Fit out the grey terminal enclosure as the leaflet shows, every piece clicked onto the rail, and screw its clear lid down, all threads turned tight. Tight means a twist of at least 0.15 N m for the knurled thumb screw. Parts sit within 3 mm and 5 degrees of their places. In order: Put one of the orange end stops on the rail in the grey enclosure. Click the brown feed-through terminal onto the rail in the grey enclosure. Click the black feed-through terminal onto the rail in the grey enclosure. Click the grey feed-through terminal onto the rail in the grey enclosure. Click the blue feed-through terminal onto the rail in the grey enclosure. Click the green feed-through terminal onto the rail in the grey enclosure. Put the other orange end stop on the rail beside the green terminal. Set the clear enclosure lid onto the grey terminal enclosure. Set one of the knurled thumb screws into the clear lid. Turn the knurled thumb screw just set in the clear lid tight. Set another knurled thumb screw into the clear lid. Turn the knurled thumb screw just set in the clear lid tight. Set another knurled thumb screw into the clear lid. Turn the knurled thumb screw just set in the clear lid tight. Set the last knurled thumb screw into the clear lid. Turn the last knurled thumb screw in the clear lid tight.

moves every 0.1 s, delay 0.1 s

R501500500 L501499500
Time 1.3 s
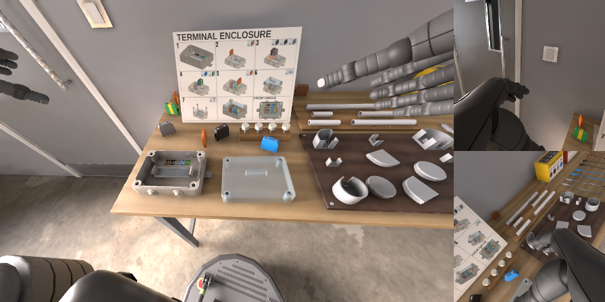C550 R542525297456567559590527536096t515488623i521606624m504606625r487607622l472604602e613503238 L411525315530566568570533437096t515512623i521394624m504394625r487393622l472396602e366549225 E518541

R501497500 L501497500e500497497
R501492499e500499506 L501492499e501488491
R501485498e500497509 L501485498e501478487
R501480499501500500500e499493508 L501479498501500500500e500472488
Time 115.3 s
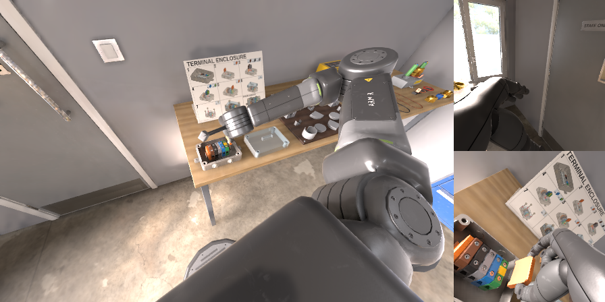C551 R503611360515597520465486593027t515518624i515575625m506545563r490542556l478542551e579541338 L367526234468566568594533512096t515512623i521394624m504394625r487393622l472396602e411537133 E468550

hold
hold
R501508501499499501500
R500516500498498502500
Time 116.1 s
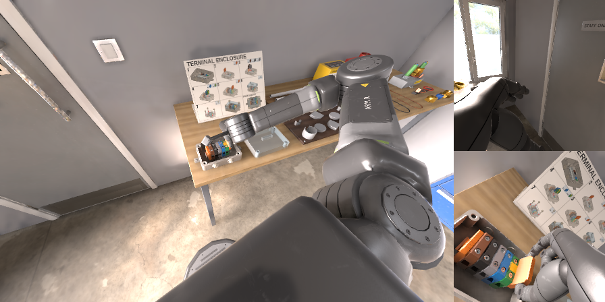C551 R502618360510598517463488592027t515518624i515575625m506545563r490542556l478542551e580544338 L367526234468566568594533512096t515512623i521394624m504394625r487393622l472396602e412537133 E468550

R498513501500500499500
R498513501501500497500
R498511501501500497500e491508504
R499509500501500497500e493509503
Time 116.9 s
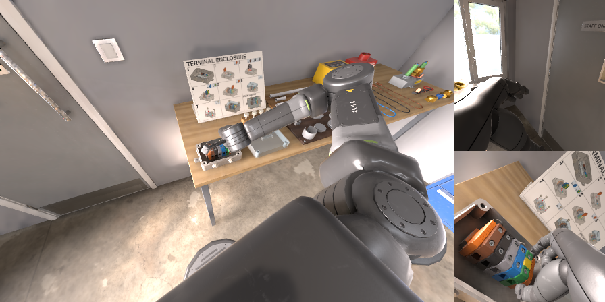C551 R502625360514597519463488592027t514518624i515575625m506545563r490542556l478542551e576548339 L367525234468566568594533512096t515512623i521394624m504394625r487393622l472396602e411537133 E468550

hold
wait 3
R500502501t503526494i503475494
R500503501t504528493i504474493
R500505501i504473493
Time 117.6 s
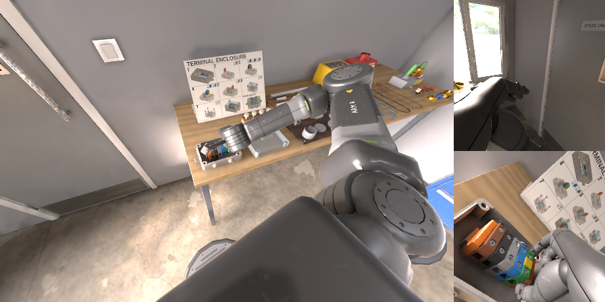C551 R502626360514597519463487592027t514518624i515575625m506545563r490542556l478542551e576549340 L367526234468566568594533512096t515512623i521394624m504394625r487393622l472396602e412537133 E468550

R500507501r500501500
R500510501
R500512501
hold
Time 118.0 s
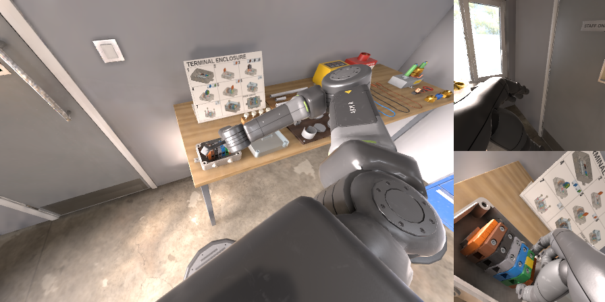C551 R502627361514597519463487592027t513519624i515576625m506545563r490543556l478542551e576550340 L367526234468566568594533512096t515512623i521394624m504394625r487393622l472396602e411537134 E468550

R500510501
hold
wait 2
R501505501
R501501501
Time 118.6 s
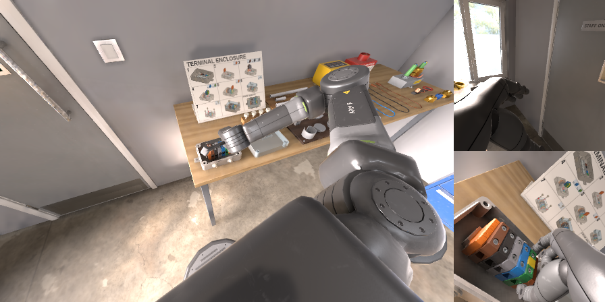C551 R502628361514597519463487592027t512519624i515576625m506545563r490543556l478542551e575550341 L367526234468566568594533512096t515512623i521394624m504394625r487393622l472396602e411537134 E468550

R501498501
R500496501
R500496501t503527493
hold
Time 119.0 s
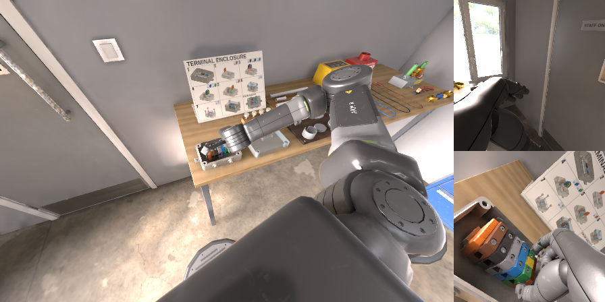C551 R502627360514597518463488592027t514518624i516575625m506545563r490543556l478542551e576550339 L367526234468566568594533512096t515512623i521394624m504394625r487393622l472396602e411537133 E468550

hold
hold
hold
R499496500
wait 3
R500497500t501522495i501480495
R500498500t500507499i500493499
Rt500499500i500501500
Rt500499500i500501500
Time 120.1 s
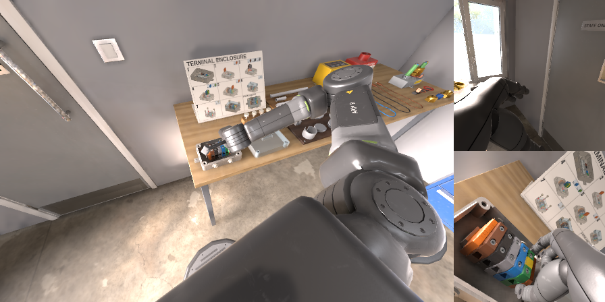C551 R502627360514597518463488592028t514517624i516576626m506545563r490543556l478542551e576550339 L367526234468566568594533512096t515512623i521394624m504394625r487393622l472396602e412537133 E468550

Rt500498500i500502500
R500498500t500498500i500502500
R500488500t500494500i500505500m500499502r500499501l500499501
R501474501t501492500i500509500m500499505r500500503
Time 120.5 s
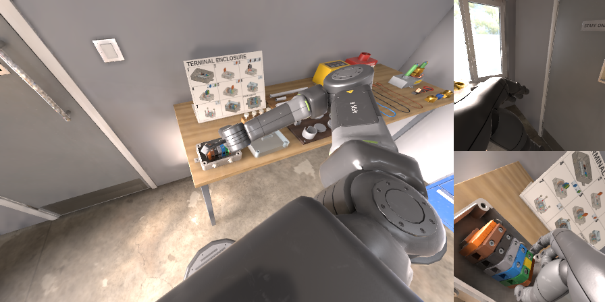C551 R502625360514597519463488592032t514515624i516579626m506545563r490543556l478542551e577550339 L367526234468566568594533512096t515512623i521394624m504394625r487393622l472396602e412537133 E468550

R505459503497500503500t501494500i499507500m500500506r500498506l501498505e522482489 Le500500500
R512451504495499506500i499503500m500500506r500499504l501499503e536482480
R524453508493499509500m500500506r500498506l500500504e550492469
R535465511492499510500m500499505r500499505l500499504e557505460
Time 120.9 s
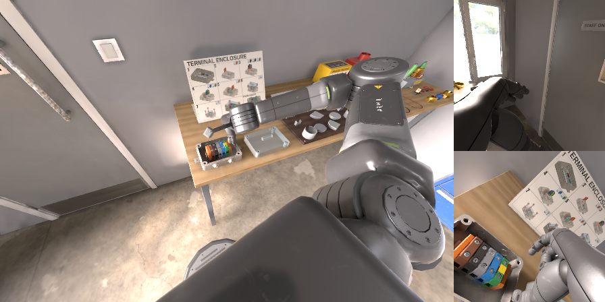C551 R505608361508599515463489592042t515508624i515586626m506544570r490541561l478540555e585544335 L367526234468566568594533512096t515512623i521394624m504394625r487393622l472396602e412537133 E468550

R540484514493500510500r500498503
R537500513494500508500r500500502l501499503
R523505509496500505500m500500501
R508503504
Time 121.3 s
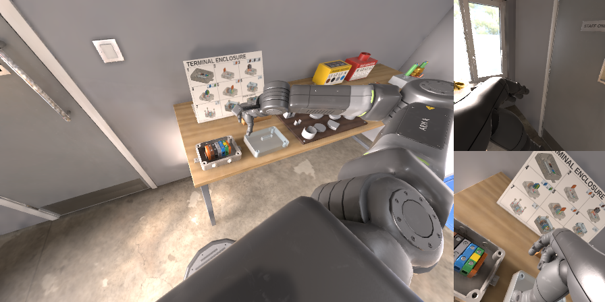C551 R520603365496600505463494593042t515508624i515586626m506544574r490540565l478539559e605548319 L367526234468566568594533512096t515512623i521394624m504394625r487393622l472396602e411537134 E468550

hold
hold
hold
hold
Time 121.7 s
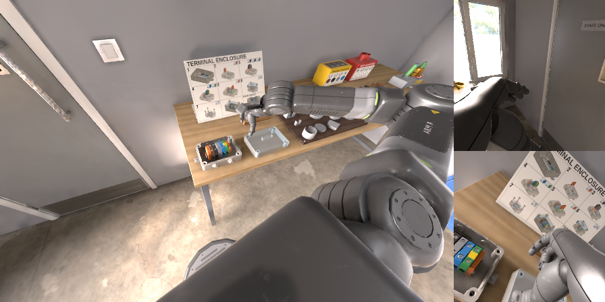C551 R521603365495600505463494593042t515508624i515586626m506544574r490540566l479539559e608549317 L367526234468566568594533512096t515512623i521394624m504394625r487393622l472396602e411537134 E468550

hold
hold
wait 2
Rt500498500i501503500m500500504
Rt500492501i503510501m499505523
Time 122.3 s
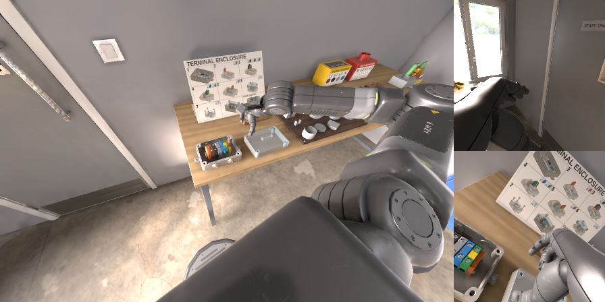C551 R521603365495600505463494593042t515508624i515586626m506544574r490540566l479539559e608549317 L367526234468566568594533512096t515512623i521394624m504394625r487393622l472396602e411537134 E468550

Rt500485500i506516500m498525543
Rt500483498i507516498m499549543
Rt500488498i506510498m499552528
Rm502538508
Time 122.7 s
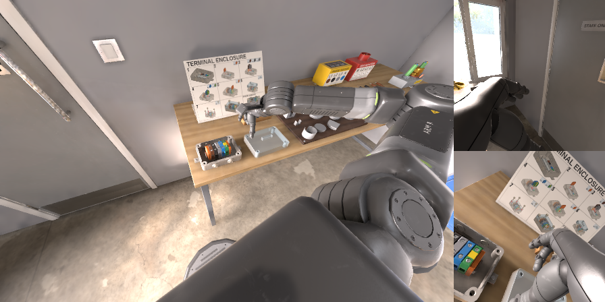C551 R521603365495600505463494593074t515494625i521602626m504565616r490540566l479539559e607549317 L367526234468566568594533512096t515512623i521394624m504394625r487393622l472396602e411537134 E468550

Rm502520501
Rm502509500
R502499501t500502501i500497501m501495500
R514495505498499503500t500508501i500491501m500488500
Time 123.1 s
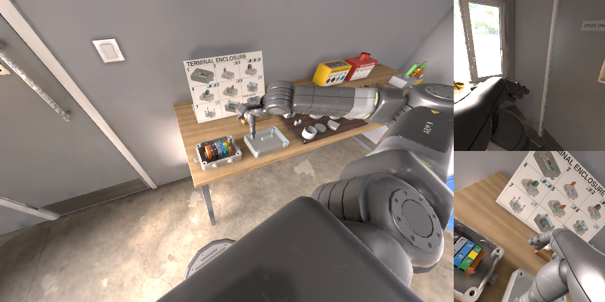C551 R521603365495600505463494593096t515488623i524605625m506605625r490540566l479539559e608549317 L367526234468566568594533512096t515512623i521394624m504394625r487393622l472396602e411537134 E468550

R529490511496499506500t500511502i500488501
R543490515494499509500t500514501i500490500m500489500
R550496517493499511500i500491499m500488500e523521460
R551510518493499511500i500490500m500488500e518521464
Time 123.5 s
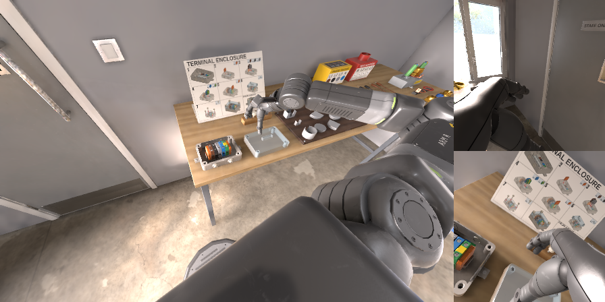C551 R531600368488599500463496593079t515498626i524593626m506592625r490540566l479539559e615553307 L367526234468566568594533512096t515512623i521394624m504394625r487393622l472396602e412537133 E468550

R545523517493499511500t500503498i500489500m500488500e511514475
R535532514494499510500t500508499i500488500m500488500e507507483
R525534510495499508500t500511500i500489500m500495500
R513521505t500512500i500495500m500495500
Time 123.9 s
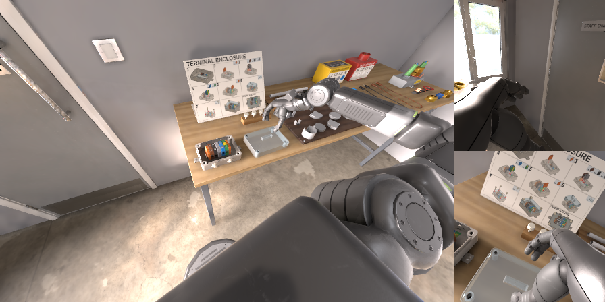C551 R549608375472595490462499592057t515507624i524580626m506577625r490540566l479539559e620559296 L367526234468566568594533512096t515512623i521394624m504394625r487393622l472396602e411537134 E468550

R504508502499500501500t500511500i500495500m500497500
Rt500502500
Rt501510498i499491498m500493498r500500498l500501498
Rt500502500i500499500m500499500r500499500l500500501
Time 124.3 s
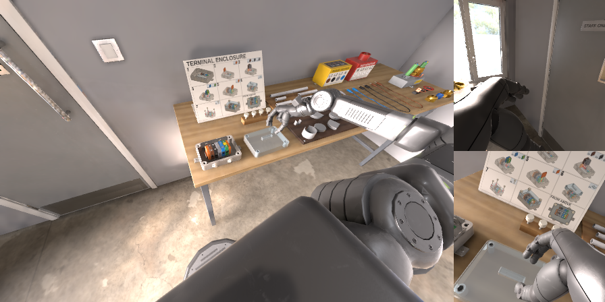C551 R553613376468594487462500592038t515519624i524572626m506572625r490540566l479539559e620560295 L367526234468566568594533512096t515512623i521394624m504394625r487393622l472396602e411537134 E468550

Rt500507499i500497499m500497499r500500499l501500500
Rt499499501i501503501m500503501r500500501l500500501
R497499500
hold
